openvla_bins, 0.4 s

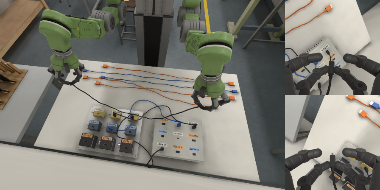R -328 -73 611, -28 52 81, 87 -21 44, 36, tips 18 -26 131, 18 26 131, -18 12 145, -18 -11 145. L 257 34 544, 27 61 75, 67 44 -60, 36, tips 18 26 130, 18 -26 131, -18 -14 146, -18 9 145. Base. Camera 1580, -3 -46 -89

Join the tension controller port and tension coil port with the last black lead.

167 159 117 93 167 144 72 128 128 128 128 128 128 128 128 128 128 128 128 94 157 109 104 76 117 73 128 128 128 128 128 128 128 128 128 128 128 128 128 128 128
